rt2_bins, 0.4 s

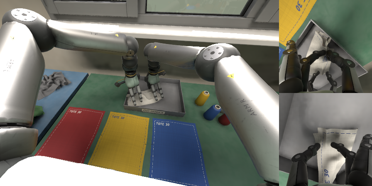R 648 14 839, 0 0 -100, -79 -62 0, 28, tips 0 -23 145, 23 99 132, 0 22 147, -23 98 133. L 557 132 880, -1 1 -100, 78 62 0, 0, tips 0 12 144, 23 -86 142, 0 -6 144, -23 -78 145. Base. Camera 134 14 1372, 65 11 -75, 16 -99 0

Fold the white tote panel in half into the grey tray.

0 122 131 123 128 128 128 174 128 127 128 128 128 129 128 129 128 128 128 128 124 129 124 128 128 128 255 128 128 128 128 128 128 128 128 128 128 128 128 128 128 128
